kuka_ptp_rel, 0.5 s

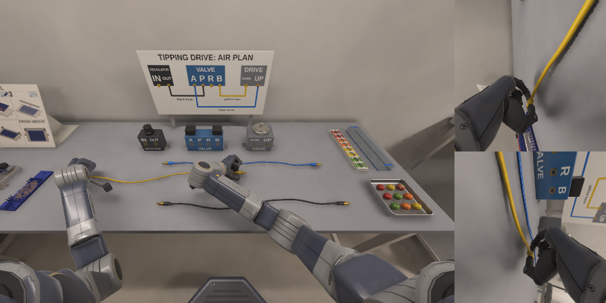R joints -16 42 -46 68 -28 -104 28, 531 -53 20, 1 -73 -68, 100 3 -1, 2, tips 17 35 106, 19 59 108, 6 45 63, -10 42 56, -22 42 51. L joints 52 31 -18 77 -4 -51 -46, 510 619 21, -3 73 -68, -100 -2 2, 2, tips 18 -35 106, 20 -59 108, 7 -45 63, -11 -43 56, -22 -42 51. Torso joints 575. Base. Head 0 46. Camera 116 3 587, 69 0 -72, 0 -100 0

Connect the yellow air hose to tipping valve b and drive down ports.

R: PTP_REL {A1 -0.57, A2 2.95, A3 -2.74, A4 8.66, A5 -2.65, A6 -9.75, A7 -9.49}
R: GRIP(0.0)
R: SET_thumb({thumb_x 0.1, thumb_y -10.2, thumb_z 6.3})
R: SET_index({index_x -1.9, index_y 7.4, index_z 5.1})
R: SET_middle({middle_x 0.0, middle_y 1.0, middle_z -0.9})
R: SET_ring({ring_x 0.3, ring_y 1.2, ring_z -1.1})
R: SET_little({little_x -0.8, little_y 0.8, little_z -1.5})
L: PTP_REL {A1 9.90, A2 -7.79, A3 1.01, A4 22.30, A5 9.67, A6 -8.89, A7 -17.61}
L: GRIP(0.0)
L: SET_thumb({thumb_x -0.9, thumb_y 6.8, thumb_z 4.8})
L: SET_index({index_x -1.0, index_y -5.9, index_z 3.7})
L: SET_middle({middle_x 0.0, middle_y 0.0, middle_z -0.9})
L: SET_little({little_x -0.4, little_y -0.1, little_z -1.1})
